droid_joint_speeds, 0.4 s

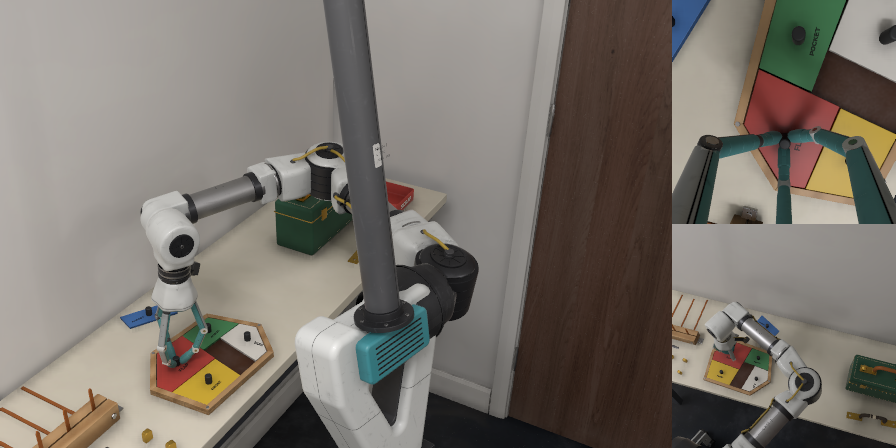R joints 108 20 -95 97 -87 83 81, 520 62 828, 8 5 -100, -100 6 -7, 9, tips 0 -9 199, 10 6 199, -9 5 199. Torso joints 209. Base. Camera -560 722 1861, 60 -62 -51, -72 -69 0

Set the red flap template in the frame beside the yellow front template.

[-0.01, 0.00, 0.00, -0.01, 0.00, -0.01, 0.01, 0.95, 0.000, -0.031, 0.010, 0.046, 0.027, 0.018, -0.041, 0.024, 0.016, 0.000, 0.000, 0.000, 0.000]
